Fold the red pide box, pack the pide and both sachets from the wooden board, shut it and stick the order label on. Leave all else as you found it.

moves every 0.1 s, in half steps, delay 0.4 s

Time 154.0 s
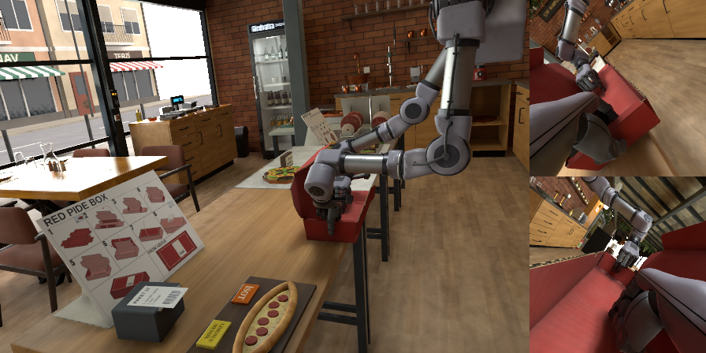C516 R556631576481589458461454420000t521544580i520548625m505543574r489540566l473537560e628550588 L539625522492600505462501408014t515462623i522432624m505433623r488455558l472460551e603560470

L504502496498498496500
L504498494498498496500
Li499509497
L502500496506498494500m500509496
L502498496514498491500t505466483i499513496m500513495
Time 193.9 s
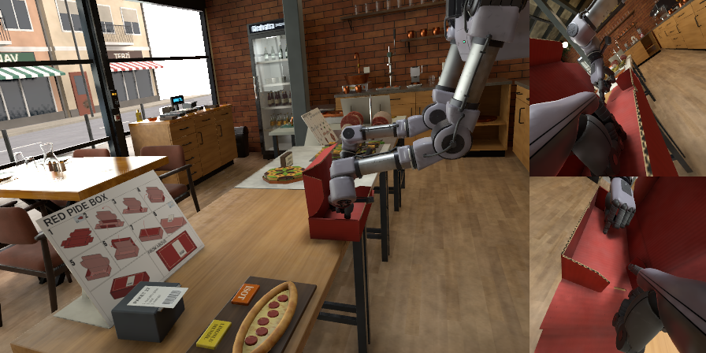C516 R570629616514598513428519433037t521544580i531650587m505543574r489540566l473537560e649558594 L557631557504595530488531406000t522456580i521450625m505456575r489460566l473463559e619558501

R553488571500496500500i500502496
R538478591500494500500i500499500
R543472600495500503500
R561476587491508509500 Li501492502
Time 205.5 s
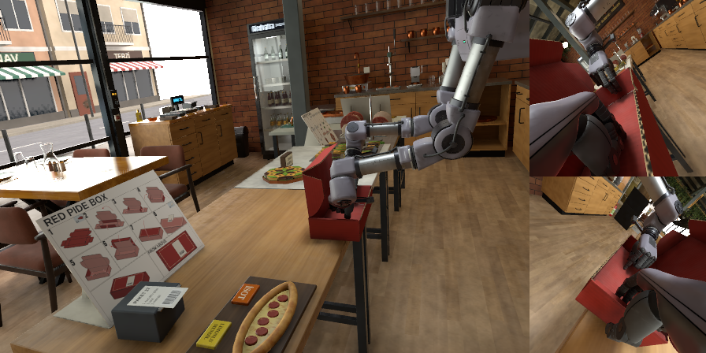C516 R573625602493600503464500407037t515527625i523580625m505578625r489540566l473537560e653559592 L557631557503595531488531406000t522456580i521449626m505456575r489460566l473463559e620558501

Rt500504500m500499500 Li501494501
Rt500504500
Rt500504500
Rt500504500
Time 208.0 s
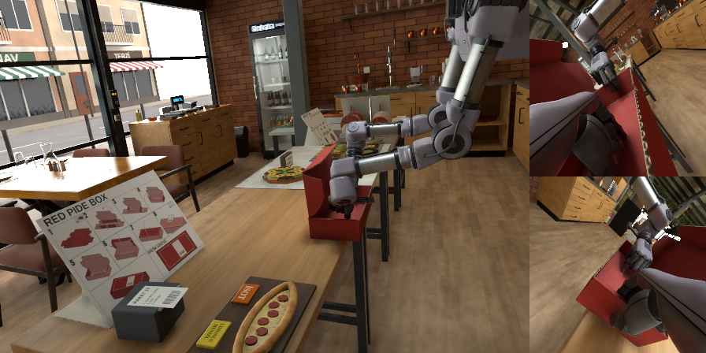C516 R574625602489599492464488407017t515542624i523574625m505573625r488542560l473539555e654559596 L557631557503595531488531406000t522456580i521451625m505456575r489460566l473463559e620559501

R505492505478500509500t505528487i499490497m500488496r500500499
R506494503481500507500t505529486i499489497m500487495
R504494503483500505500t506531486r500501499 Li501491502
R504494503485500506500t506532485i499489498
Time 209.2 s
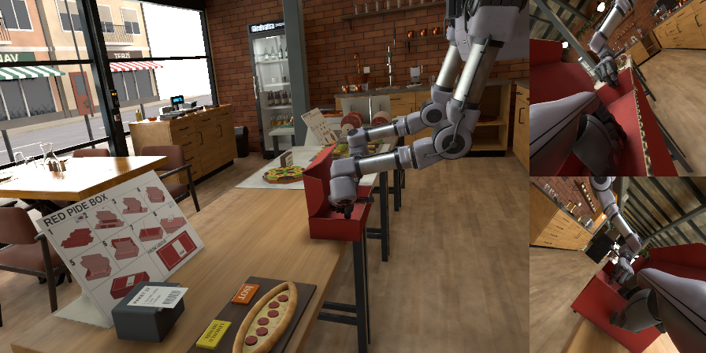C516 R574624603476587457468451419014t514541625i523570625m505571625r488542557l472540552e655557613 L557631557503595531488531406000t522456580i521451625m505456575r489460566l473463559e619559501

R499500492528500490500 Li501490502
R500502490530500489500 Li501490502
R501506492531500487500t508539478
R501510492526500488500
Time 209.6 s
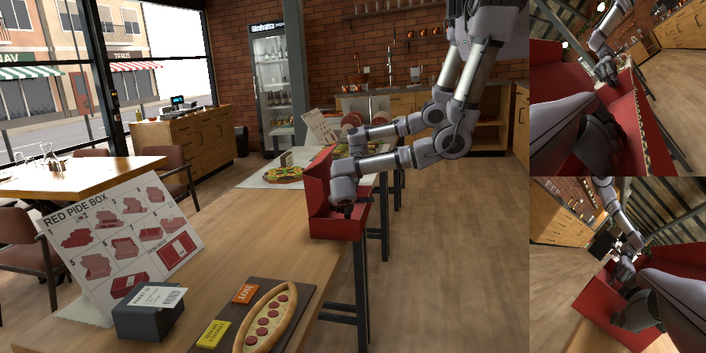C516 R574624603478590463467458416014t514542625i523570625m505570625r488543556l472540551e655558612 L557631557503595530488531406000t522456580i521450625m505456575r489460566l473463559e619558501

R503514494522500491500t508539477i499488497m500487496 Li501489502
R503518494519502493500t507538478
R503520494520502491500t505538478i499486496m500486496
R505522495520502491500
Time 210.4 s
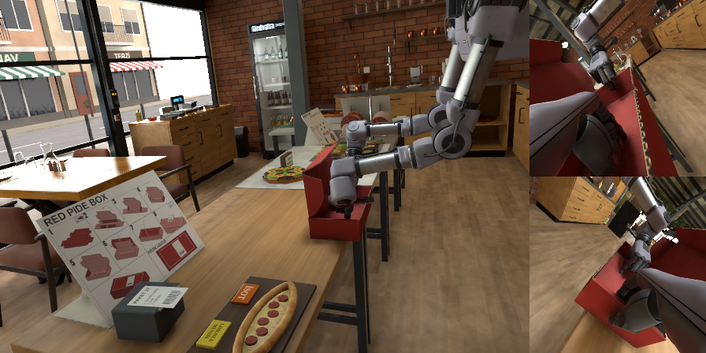C516 R573624602490599494464490407013t515540625i522569624m505568623r488543556l472540551e655559597 L557631558503595530488531406000t522456580i521451625m505456575r489460566l473463559e619558501

hold
Rt505537480i499489498m500488497
Rt504530486i499493499m500491498r500500499
R508528501t503525489i500495500m500494499
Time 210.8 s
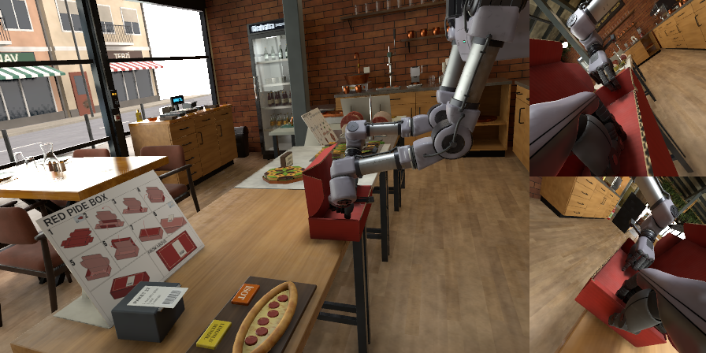C516 R573624602491600499464496407014t515540625i522568623m505568622r488543556l472540551e654559593 L557631558503595530488531406000t522456580i521451625m505456575r489460566l473463559e619558501

Rt502522491i500497500m500495500
Rt501519493i500497501m500496501
Rt501516494i500497500
Rt501515495i500497500m500496500
Rt501514496 Li501488502
R509520497t501513496i500497500m500496500
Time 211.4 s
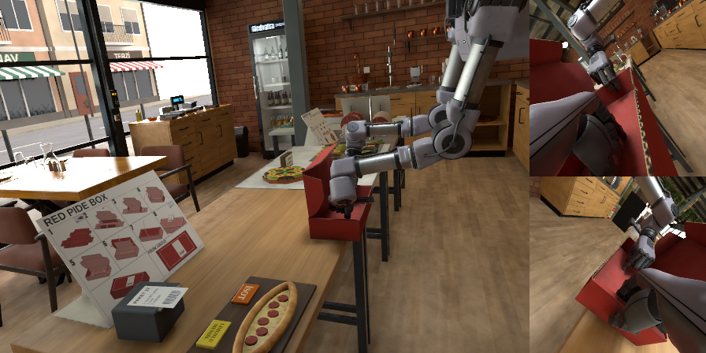C516 R573625602491600500464497407015t516541625i523571624m505570623r488543555l472540551e653559593 L557631558503595530488531406000t522456580i521451625m505456575r489460566l473463559e619558501

hold
Rt501513495
Rr500500501
Rt501513496
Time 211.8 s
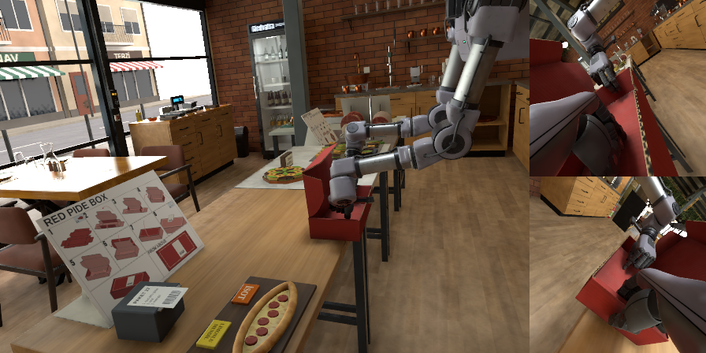C516 R573625602492600500464497407017t515540625i523572625m505571624r488543555l472540551e653559593 L557631557503595530488531406000t522456580i521450625m505456575r489460566l473463559e620559501

hold
Rt501516494i500496499m500495499
R510514500t503527488i499490498m500489497r500499502l500499501
R510512500t505539480i499483496m500483495
R510508500t505539479
R508504499m500483494r500500501l500500499
R508504499r500500499l500501499
R508502499t506538479
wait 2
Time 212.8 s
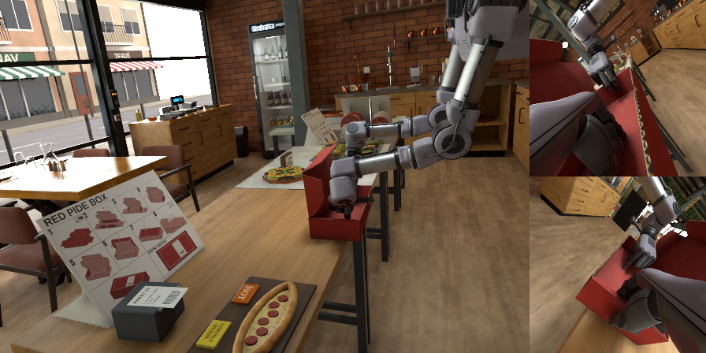C516 R573625602491600501464497407016t515541625i523571625m505571625r488542556l472540552e653559593 L557631557503595530488531406000t522456580i521450625m505456575r489460566l473463559e620559501

R508502499498500500500
R508500501494500501500 Li501489502
R510498504488500502500 Li501489502
R510498504483498505500t507539478 Li501489502
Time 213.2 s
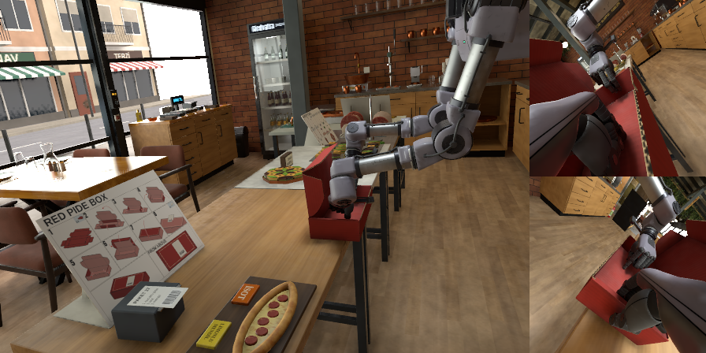C516 R573625602492600501463498407015t514541625i523571625m505571624r488543556l472540551e653559593 L557631557503595530488531406000t522456580i521450625m505456575r489460566l473463559e620559501

R509496506479500507500
R509494506476500508500
R509494506479500507500
R507492505479500507500 Li501490502
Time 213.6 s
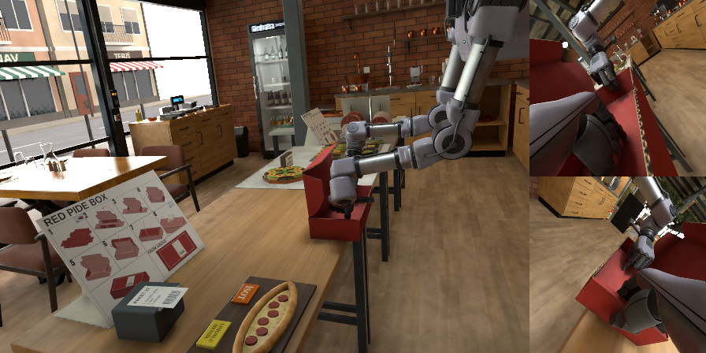C516 R573625602491599496464493407014t514540625i523570625m505569624r488543556l472540551e654559595 L557631557503595530488531406000t522456580i521450626m505456575r489460566l473463559e620559501

R505492507476500508500 Li501490502
R505490507476502508500 Li501490502
R505490507479502507500 Li501490502
R503490505481500507500
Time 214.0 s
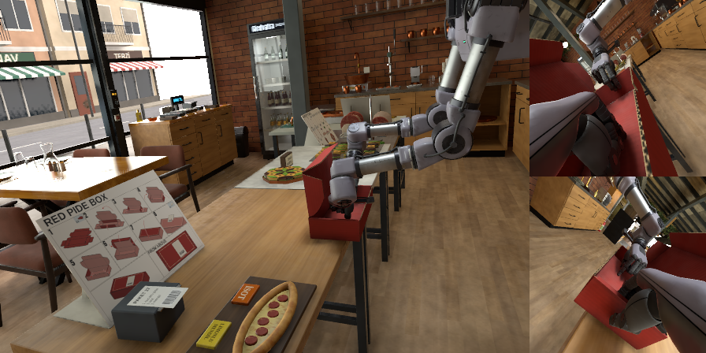C516 R574625602485597483465479409013t514540625i522569625m505568624r488543556l472540551e656559602 L557631557503595530488531406000t522456580i521449626m505456575r489460566l473463559e620559501

R501490504480500509500
R502490502480500509500
R504490503481500507500 Li501490502
R502490500481500507500t507538479i499489496m500488494r500501500 Li501490502
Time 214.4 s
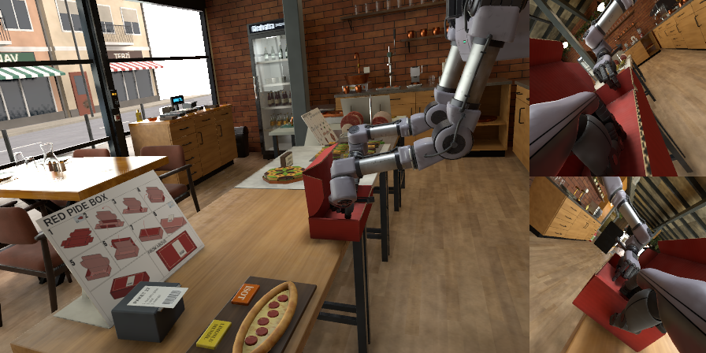C516 R574625603481593469466464413012t513541625i522568625m505568624r488543556l472540551e656559608 L557631557504595530488531406000t522456580i521449626m505456575r489460566l473463559e620559501

Li501490502
Li501490502
Li501490502
Li501490502
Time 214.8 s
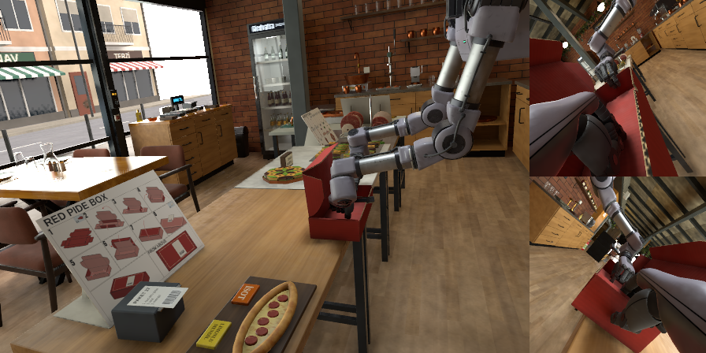C516 R574624603476588459468453418006t513543624i522564624m505565624r488542556l472540551e655557613 L557631557504595531488531406000t522456580i521450625m505456575r489460566l473463559e620559501

Li501490502
Li501490502
Li501490502
Li501490502
Li501490502
Li501490502
R500490498496498501500 Li501490502
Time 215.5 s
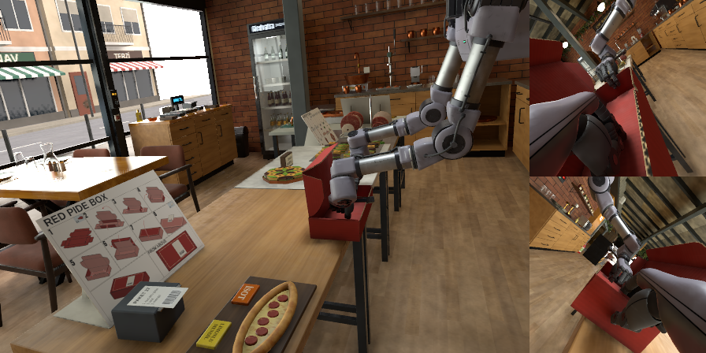C516 R574624603475586456468449420007t513543624i522565624m505565624r488543556l472540551e654557614 L557631557503595531488531406000t522456580i521450625m505456575r489460566l473463559e620559501

R501492496507498497500 Li501490502
R499492492521498493500 Li501490502
R500494490528498490500
R498496488528500488500
R498500489528500488500
R500502488528500490500 Li501489502
R500506490524500492500
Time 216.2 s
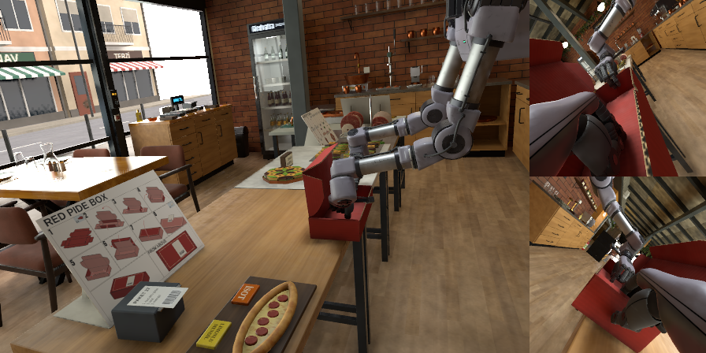C516 R574624603478590463467457416006t513544624i522565624m505565624r488543556l472540551e655558611 L557631557503595531488531406000t522456580i521451625m505456575r489460566l473463559e620558501

R500510490519500493500
R502512490517500493500 Li501488502
R502516490515500492500
R502518490516500490500 Li501487503
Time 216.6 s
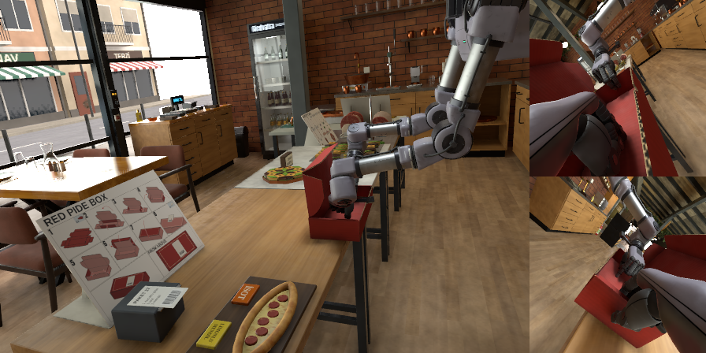C516 R574624603485597482465478409004t513545624i522564624m505564623r488543555l472540551e656559603 L557631558503595530488531406000t522456580i521451625m505456575r489460566l473463559e619558501

R502520488516500490500
hold
R502520490505500495500
hold
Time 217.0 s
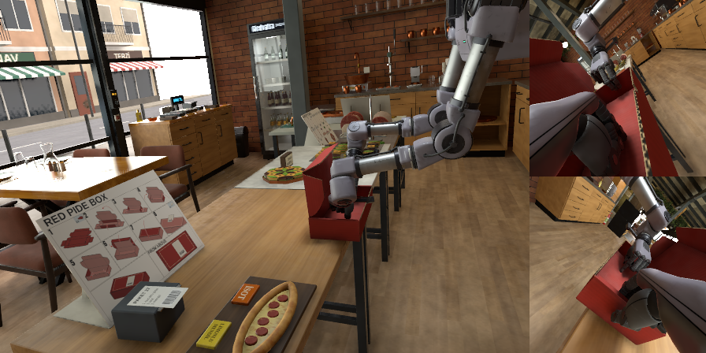C516 R574625603489599494464490407004t514546624i522564623m505564623r488543553l472540551e655559597 L557631558503595530488531406000t522456580i521451625m505456575r489460566l473463559e619558501

hold
R504518490499500496500t505528486i499492498m500491497r500500501
R504514490494500497500t501510496i500497499m500497499
R504510490492500497500t500500499i500501500m500501500r500500501
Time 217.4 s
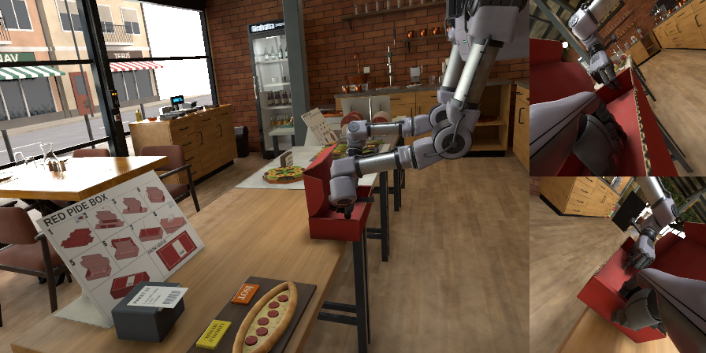C516 R574625603490600500464497407004t514546624i522564623m505564623r488543552l472540551e654559594 L557631558503595530488531406000t522456580i521451625m505456575r489460566l473463559e619558501

R504506490492500499500t500500499r500500501
R503504492492500501500i500502500m500502500r500501500
R507498495491500503500t500503499i500502500m500502500r500500499
R508486499493502507500t500503499i500504501m500504501r500499500 Li501489502
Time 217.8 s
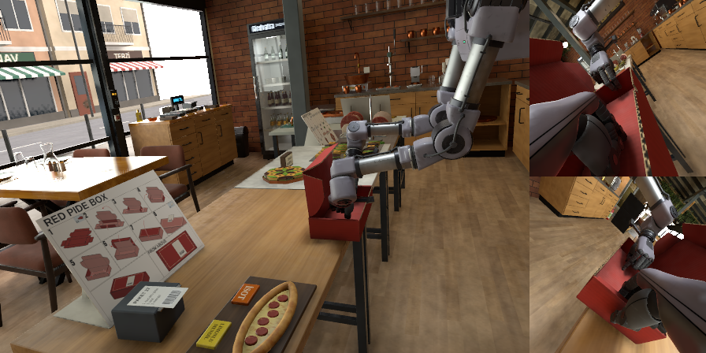C516 R574625603490599497464494407005t514544625i522564623m505564623r488542552l472540551e655559594 L557631558503595530488531406000t522456580i521451625m505456575r489460566l473463559e620559501

R512472504492502513500t500498498i501509501m500508501r500498504l500499503
R510454512485500508500t501490498i501513502m500512502r500498505l500499504 Li501489502
R509442520476498500500t502481497i501515501m500514502r500498508l500499504
R504442527471498493500t501480499i501512501m500512502l500499504 Li501490502
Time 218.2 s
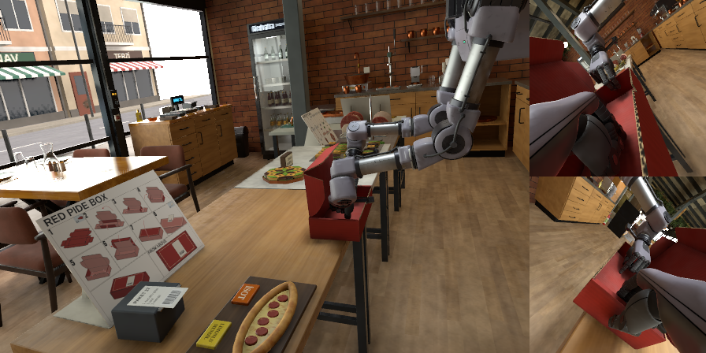C516 R573624602488599492464488407014t514537625i522566623m505566622r488543552l472540551e655559596 L557631557504595530488531406000t522456580i521450625m505456575r489460566l473463559e620559501

R507450532469500489500t500488500r500499506l500499504
R508466528476510486500t500496501i500502500m500502500r500500505l500499504 Li501491502
R508482524482520483500i500499500m500499500l500499502
R507492519489526480500i500498500m500498500l500499501 Li501491502
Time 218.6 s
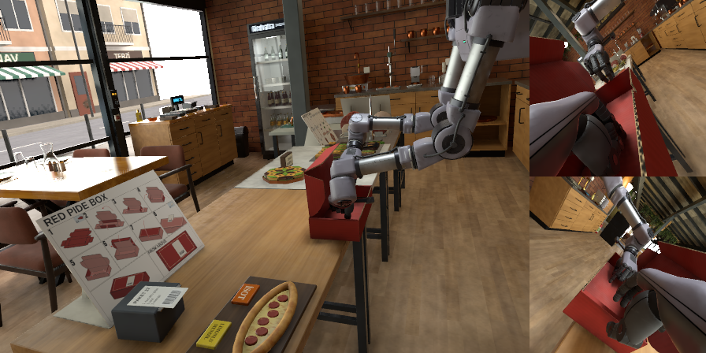C516 R574613603483596479465474410042t515524623i524581625m505580625r489540559l473539555e659560602 L557631557504595530488531406000t522456580i521449626m505456575r489460566l473463559e620559501

R505494521491528480500i500497500m500497500
R507494521491528480500m500497500r500500501
R508496524489528482500i500497500m500497500
R508496524489528482500i500497500m500497500
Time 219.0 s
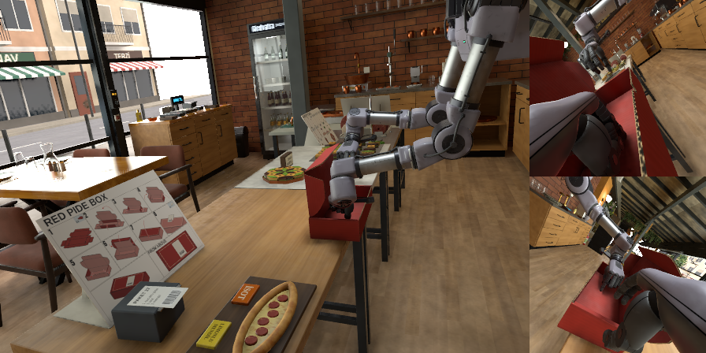C516 R574606608490593465454465418053t515516624i524585625m505584625r489540565l473538559e659558612 L557631557503595531488531406000t522456580i521449626m505456575r489460566l473463559e620559501

R506496523491528480500i500497500m500497500
R506496523491528480500i500497500m500497500 Li501491502
R508496524491528482500i500497500
R508498526491528482500 Li501492502
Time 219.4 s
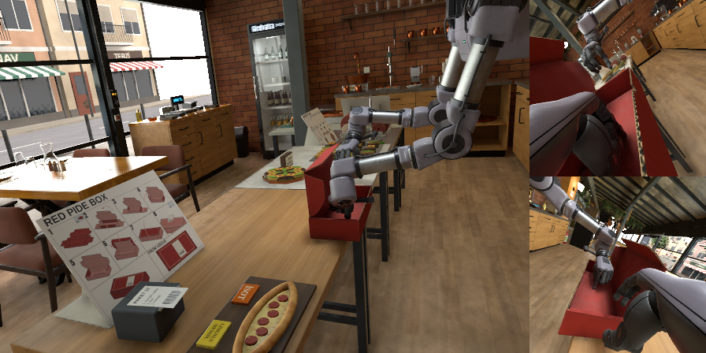C516 R575605612496592460434467432049t515517624i524581625m505580626r489540566l473537559e663558616 L557631557504595531488531406000t522456580i521449626m505456575r489460566l473463559e620558501

R508498526491528480500
R506496525489528480500
R508496524491526482500
R508498515494518489500
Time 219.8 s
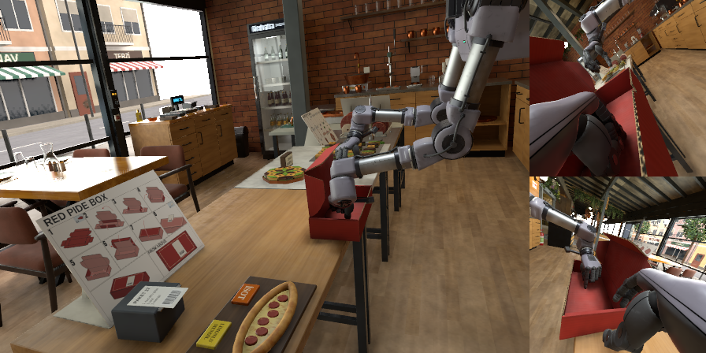C516 R575604616499589454418473449046t515517624i523578625m505577626r489540566l473537559e666558619 L557631557504595531488531406000t522456580i521450626m505456575r489460566l473463559e620558501

hold
hold
Li501492501
R504500503500502500500
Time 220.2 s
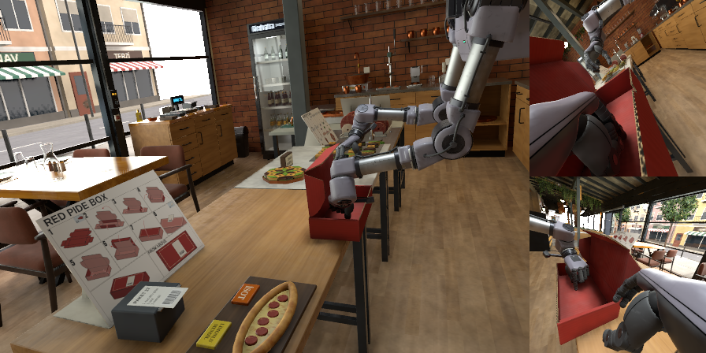C516 R576603620502585448407482468045t515517624i523577625m505577626r489540566l473537559e670557622 L557631557504595531488531406000t522456580i521450625m505456575r489460566l473463559e620558501

R499500508494512499500
R494502513488524498500
R491502517484532499500 Li501493501
R489502516484534499500
R489502516482534497500
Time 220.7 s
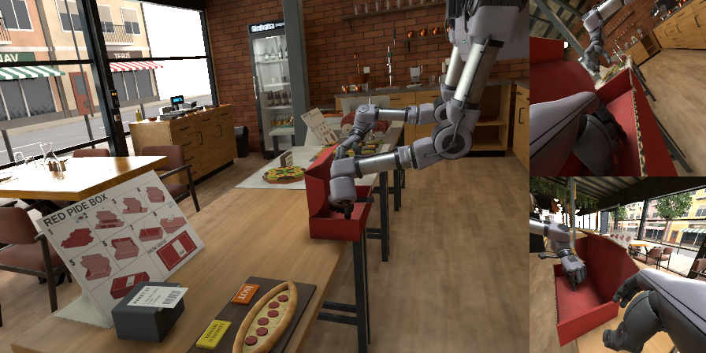C516 R576602621501585447406482470045t515517624i523577625m505577626r489540566l473537559e671557622 L557631557504595531488531406000t522456580i521450625m505456575r489460566l473463559e620558501

R490500515482534497500
R492502515484534499500
R492502515484532499500 Li501492502
R490502515484532499500
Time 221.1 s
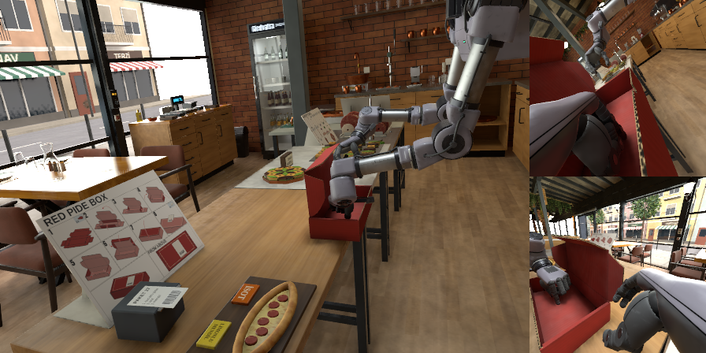C516 R573602623489579439402481494045t515517624i523577625m505577626r489540566l473537559e674557623 L557631557504595531488531406000t522456580i521450625m505456575r489460566l473463559e620558501

R490500515484534497500
R492502513484534497500
R490500513484534499500
R490500513484534499500
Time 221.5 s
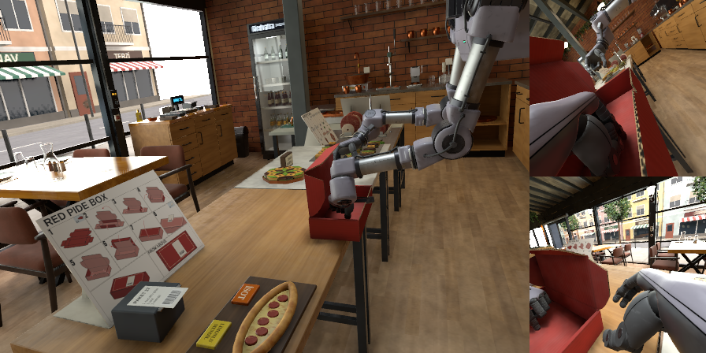C516 R569602626475571434403483519045t515517624i523577625m505577626r489540566l473537559e677557622 L557631557504595531488531406000t522456580i521450625m505456575r489460566l473463559e620558501

R490502511482534497500
R490502511484534497500 Li501491502
R488504510484534499500
R487504508484532499500 Li501491502
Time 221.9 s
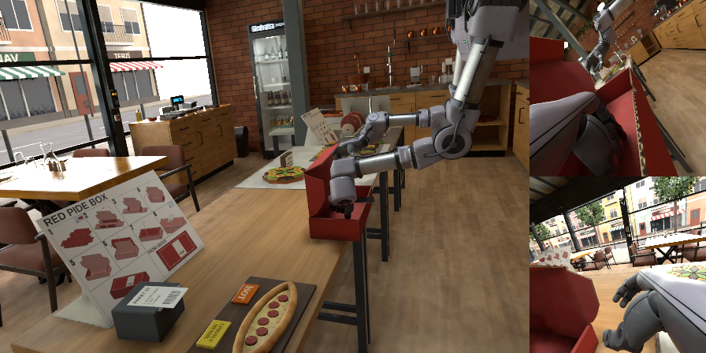C516 R565601629460563434411488543045t515517624i523577625m505577626r489540566l473537559e680558618 L557631557504595531488531406000t522456580i521450625m505456575r489460566l473463559e620558501

R481508507486528498500
R452514508492512499500
R424522504498498500500
R428518480500488500500
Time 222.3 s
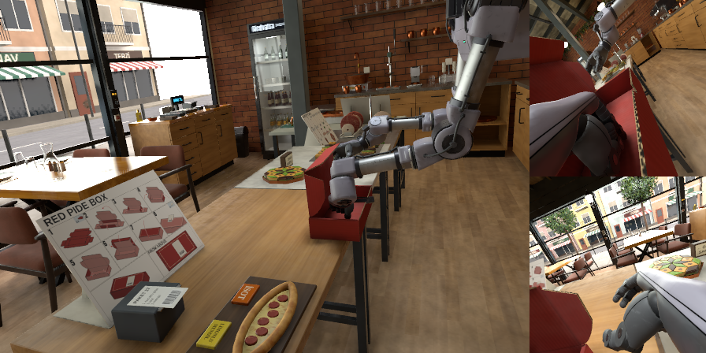C516 R562601631445555438424496564045t515517624i523577625m505577626r489540566l473537559e680560611 L557631557504595531488531406000t522456580i521450625m505456575r489460566l473463559e620558501

R463512453500484498500
R502508450500482498500
R528504464502484498500
R543504473500484500500
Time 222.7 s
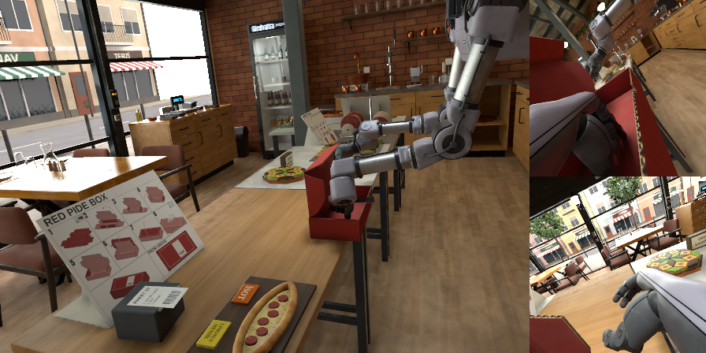C516 R549604632441552439428499569045t515517624i523577625m505577626r489540566l473537559e669560608 L557631557504595530488531406000t522456580i521450625m505456575r489460566l473463559e620558501

R545504471500484500500
R540502468500482500500
R532500463500482500500t500498501
R515492460500480500500
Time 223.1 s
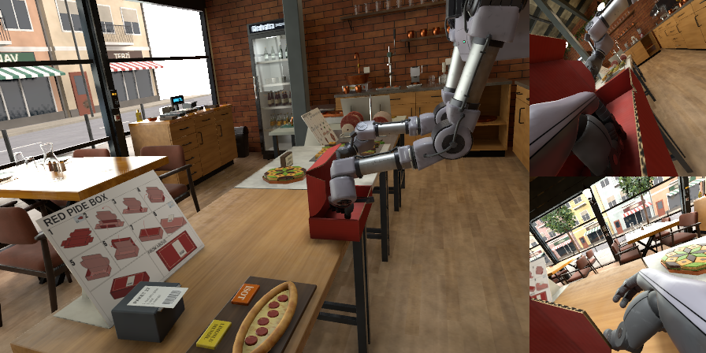C516 R550605622449553432420500560045t515517624i523577625m505577626r489540566l473537559e665560606 L557631557504595531488531406000t522456580i521450625m505456575r489460566l473463559e620558501

R499482457498480498500t500493501
R480478458498482500500t501491501 Li501491502
R472482459498484500500t502491501 Li501491502
R463488466500488500500t503494501
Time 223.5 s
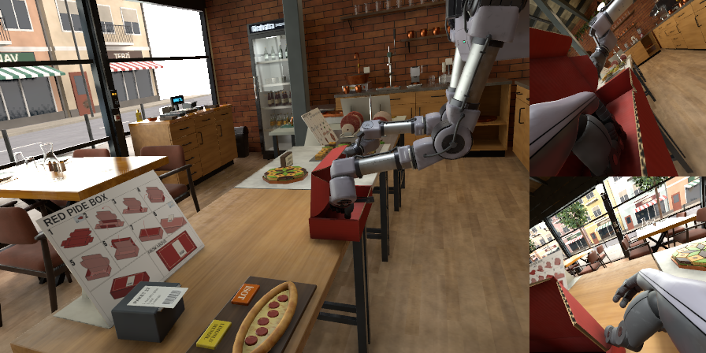C516 R556605615457553427413499550039t514523624i523577625m505577626r489540566l473537559e670561605 L557631558504595531488531406000t522456580i521451625m505456575r489460566l473463559e620558501

R457492475500492500500t504497501
R454496482t504499500
R456498487t504502500 Li501491502
R469498491t503504500
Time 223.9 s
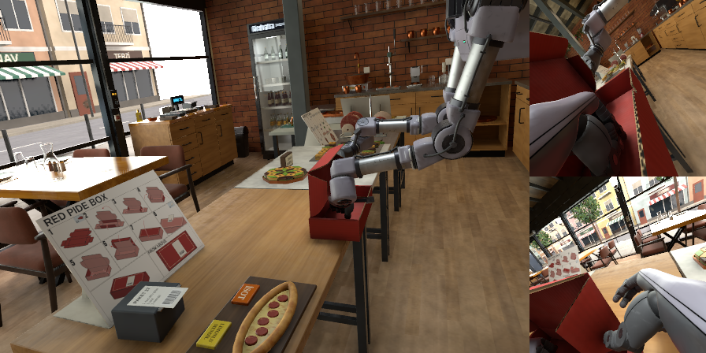C516 R552602607467553422408500539048t513514625i523577625m505577626r489540566l473537559e665561603 L557631558503595531488531406000t522456580i521451625m505456575r489460566l473463559e620558501

Rt503506500
Rt502507499 Li501491502
Rt502508499 Li501491502
Rt501508499 Li501491502
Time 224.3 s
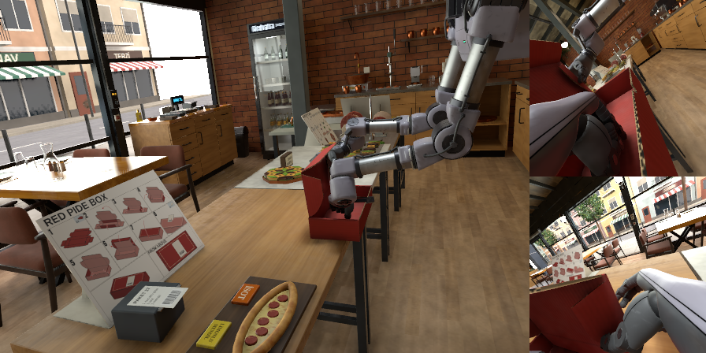C516 R543601603469553421407500536052t515510625i523577625m505577626r489540566l473537559e655559602 L557631557503595531488531406000t522456580i521450625m505456575r489460566l473463559e620558501

R508500503t501507499
R533500511t501507499
R561502522
R571502540500506498500t500505500
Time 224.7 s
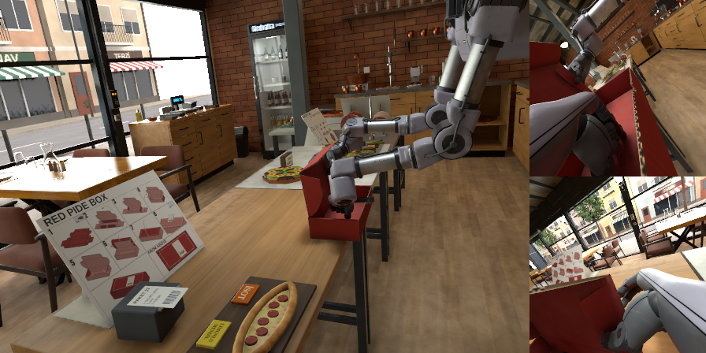C516 R542601603469553421407500536048t516514624i523577625m505577626r489540566l473537559e654559601 L557631557503595531488531406000t522456580i521450625m505456575r489460566l473463559e620558501

R562502557500514498500t499503500
R549502575502522500500t498500501
R540502579504522499500t498496501
R541498559513508496500
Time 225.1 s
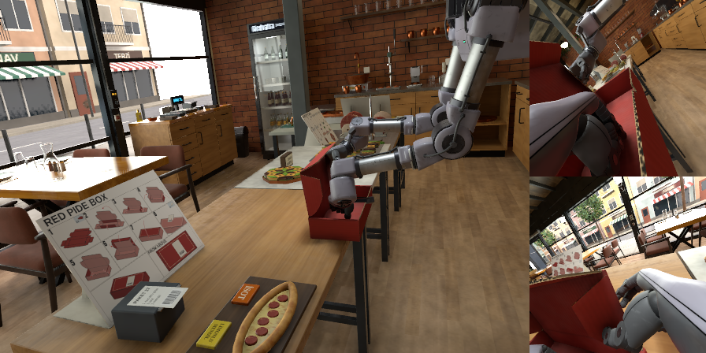C516 R550601606468553421407500537043t517519624i523577625m505577626r489540566l473537559e659560602 L557631557504595531488531406000t522456580i521450626m505456575r489460566l473463559e620558501

R547496538523490496500 Li501492502
R553498521530480493500
R550498516528480492500
R537500510517486495500
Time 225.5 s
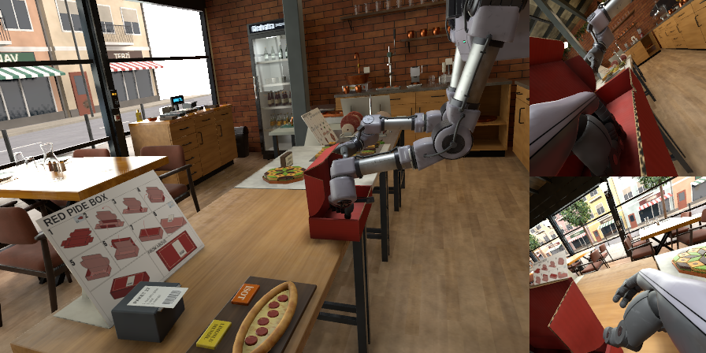C516 R558600620459555428413499549043t515519625i523577625m505577626r489540566l473537559e672560609 L557631557504595531488531406000t522456580i521450626m505456575r489460566l473463559e619558501

hold
hold
hold
R504500503 Li501493501
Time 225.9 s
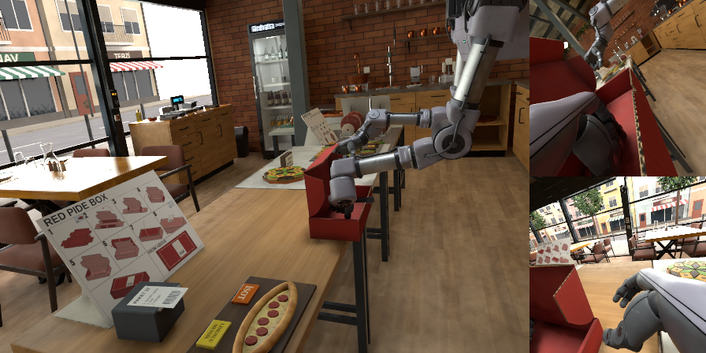C516 R568600625470570435408495538044t515518625i523577625m505577626r489540566l473537559e679559614 L557631557504595531488531406000t522456580i521450625m505456575r489460566l473463559e620558501

hold
R504500503
R504500503
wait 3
R509500495509490506500 L514528498
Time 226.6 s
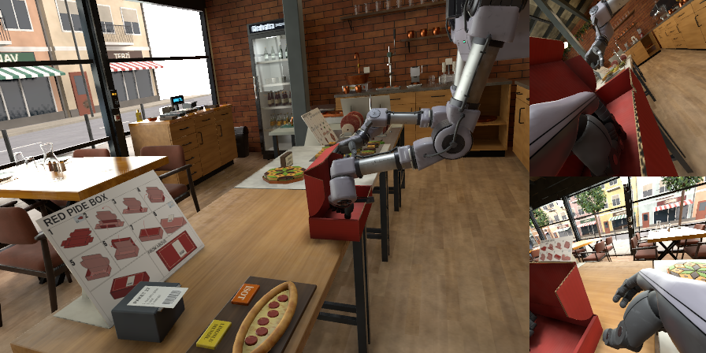C516 R569600625471570435407495537044t515518625i523577625m505577626r489540566l473537559e680559615 L557631557504595531488531406000t522456580i521450625m505456575r489460566l473463559e620558501

R511500492516478513500 L514524500
R514500490520472515500 L514520500
R514502490520472515500 L512518500
R516500488520472515500 L512514500
R516502488520474515500 L510512502
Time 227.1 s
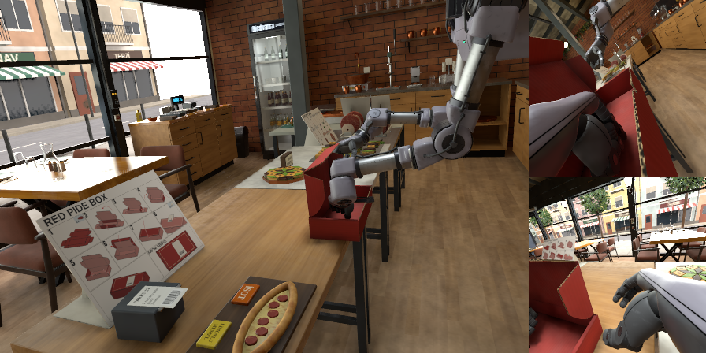C516 R569600625472572437406491532044t515518625i523577625m505577626r489540566l473537559e680559615 L557631557504595530488531406000t522456580i521450625m505456575r489460566l473463559e620558501

R514500490520474515500 L510508502
R514502488520472515500 L508506501
R512500488518472515500 L508502501
R512502488520472515500 L504500503
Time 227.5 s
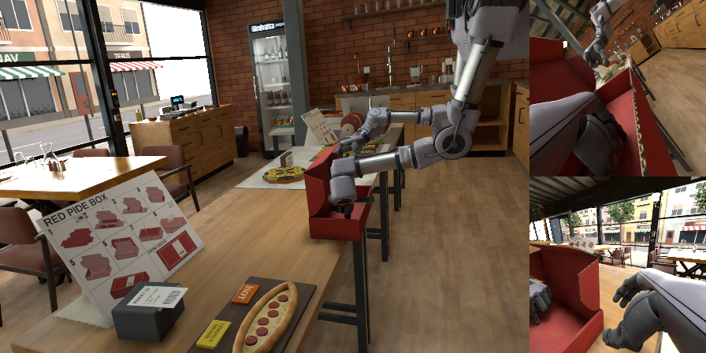C516 R571600623475578442403477511044t515518625i523577625m505577626r489540566l473537559e681558617 L557631558503595530488530405000t522456580i521450625m505456575r489460566l473463559e620559502

R512502490520474515500 L502496502
R512500488520474515500 L498494502
R510500487518472515500 L498492502i500498500
R510502487518472515500 L498492502i500504499
